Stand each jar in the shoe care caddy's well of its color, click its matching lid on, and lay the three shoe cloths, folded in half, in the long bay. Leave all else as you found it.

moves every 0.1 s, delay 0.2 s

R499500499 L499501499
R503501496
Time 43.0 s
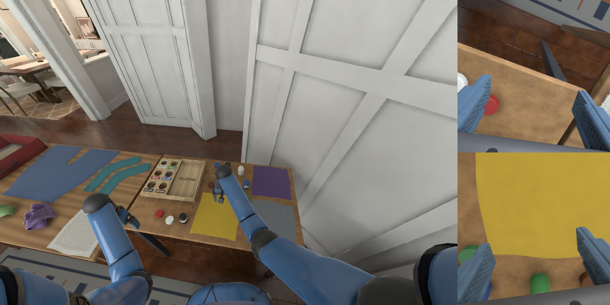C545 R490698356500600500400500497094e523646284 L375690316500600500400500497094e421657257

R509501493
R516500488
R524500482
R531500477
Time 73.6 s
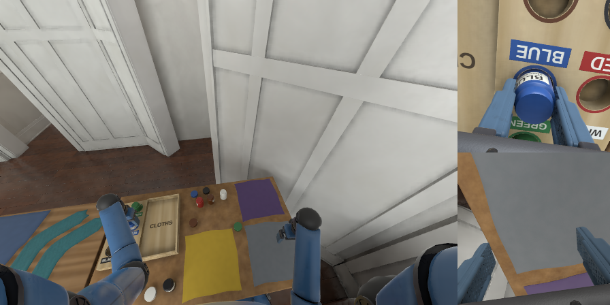C545 R565695301500600500400500497094e546659223 L371710325500600500401500485041e421654259

hold
hold
hold
hold
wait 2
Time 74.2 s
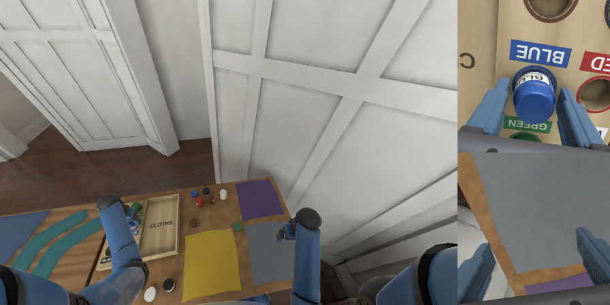C545 R565695301500600500400500497094e546659224 L371711325500600500401500485055e421654260

hold
L501494498
L501488498
L500482499
L501477499
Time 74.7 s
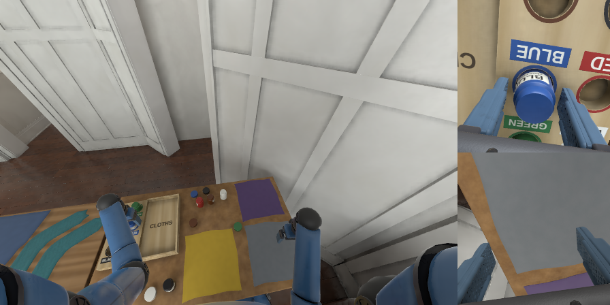C545 R565695301500600500400500497094e546659223 L371710325500600500401500485058e421654259

L506472501
L514471504
L527480510
L539491514
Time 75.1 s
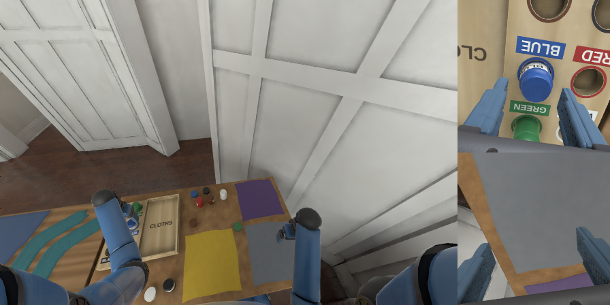C545 R565695301500600500400500497094e546659223 L372699325500600500401499484058e421654260

L545498516
L547500517
L547501517
L547501517
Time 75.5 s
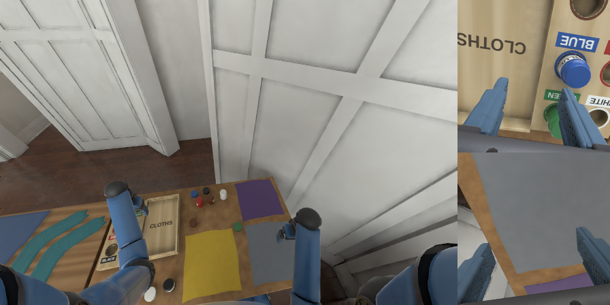C545 R565695301500600500400500497094e546659223 L388694331499600500401499484058e426655261

L547501517
L547500517
L547500517
L547501517
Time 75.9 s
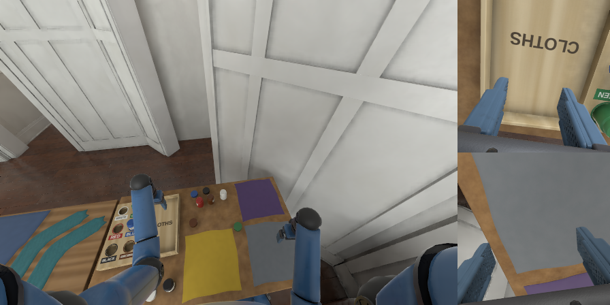C545 R565695301500600500400500497094e546659223 L409694339499600500401499484058e432655263

L546501517
L546500516
L547500517
L547500517
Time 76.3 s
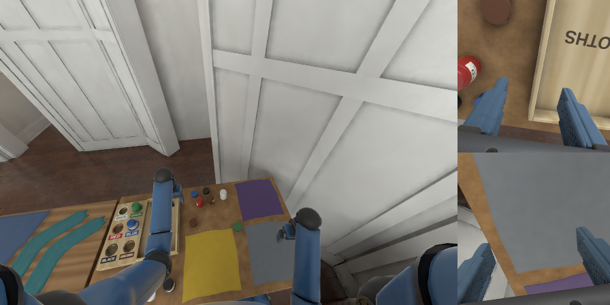C545 R565695301500600500400500497094e546659223 L429694347499600500401499484058e438654267

L546500517
L546500517
L547500517
L547500516
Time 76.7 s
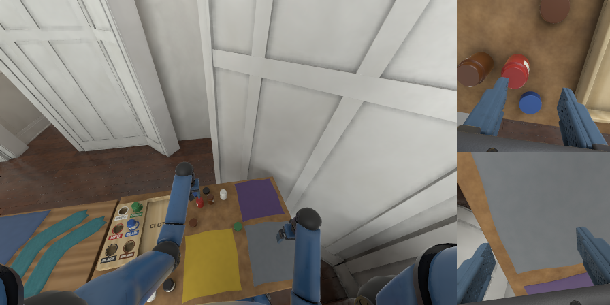C545 R565695301500600500400500497094e546659223 L450694355499600500401499484058e445651274

L546500516
L546501516
L544505516
L539511514
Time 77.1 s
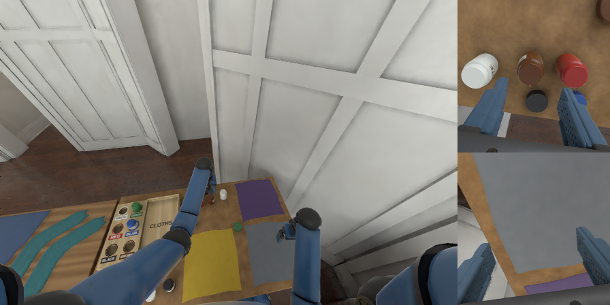C545 R565695301500600500400500497094e546659223 L471694363499600500401499484058e453645283

L526521508
L512530502
L502530498
L499525496
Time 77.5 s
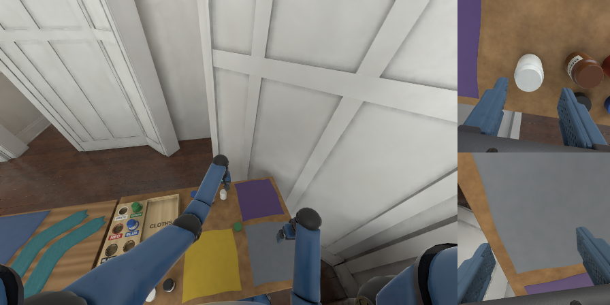C545 R565695301500600500400500497094e546659223 L487698369499600500401499485058e461637291

L499519497
L499513497
L499506497
hold
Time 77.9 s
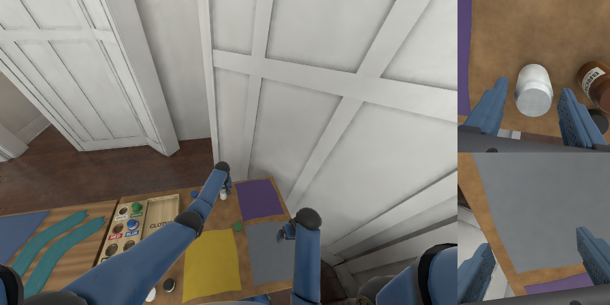C545 R566695301500600500400500497094e546659223 L489711370500600500401500485058e463635293

L499499497
L499499496500500500494
hold
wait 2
L499499497
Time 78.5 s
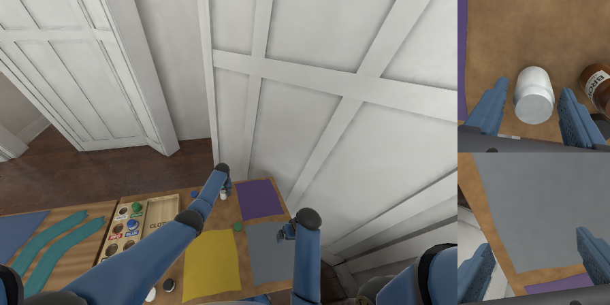C545 R565695301500600500400500497094e546659223 L489713369500600500401500485058e463635293

L499499497500500500494
hold
L499499497500500500494
hold
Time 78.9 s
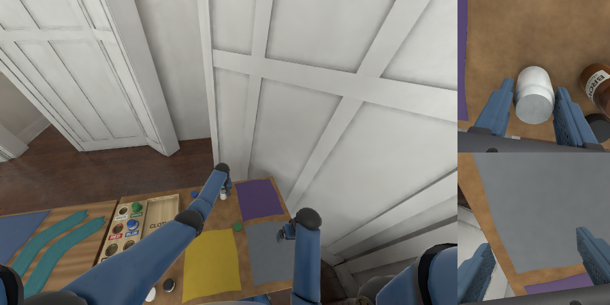C545 R565695301500600500400500497094e546659223 L489713370500600500401500485046e463635293

L499499496500500500494
hold
hold
hold
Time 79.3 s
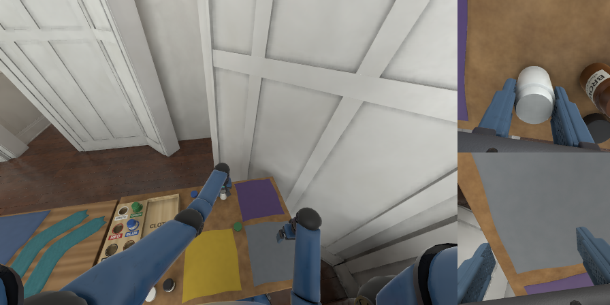C545 R565695301500600500400500497094e546659223 L488713370500600499401500484041e463634294

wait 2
L500494497
L500487497
L499481497
L499477497
L500471499
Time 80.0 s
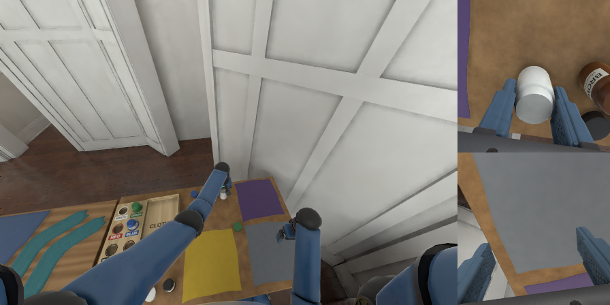C545 R565695301500600500400500497094e546659223 L489711369500600499401500484041e462635293

L498468498
L487469496
L475473494
L463483492
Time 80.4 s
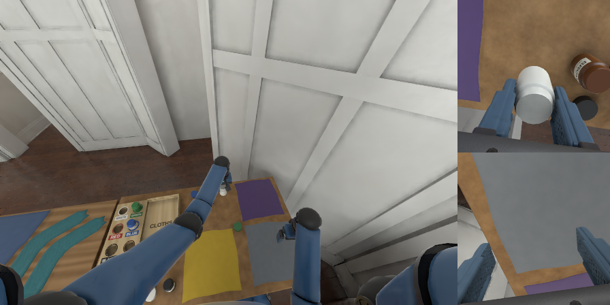C545 R565695301500600500400500497094e546659223 L488699370500600500401500484041e462637291

L455494490500500500500
L451500489
L451501489
L452500490
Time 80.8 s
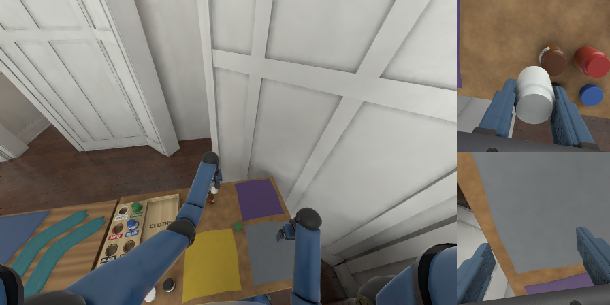C545 R565695301500600500400500497094e546659223 L473691367500600500401500484041e454642287

L452500490
L452500489
L452500489
L451500490
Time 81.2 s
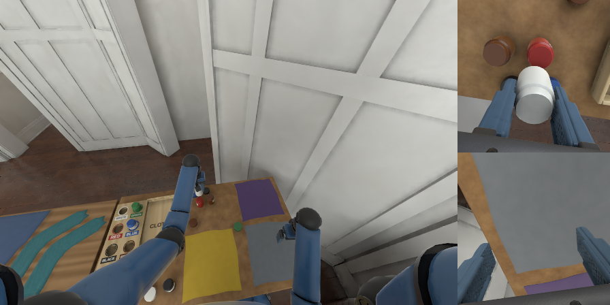C545 R565695301500600500400500497094e546659223 L452691363500600500401500485041e445646282

L451500490
L452500489
L452500489
L452500489
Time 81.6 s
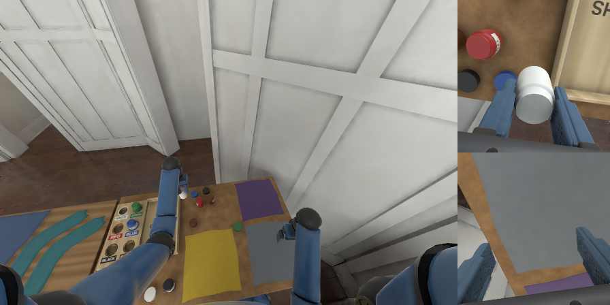C545 R565695301500600500400500497094e546659223 L430691359500600500401500484041e437648278

L452500490
L452500490
L452499490501500500500
L452499490
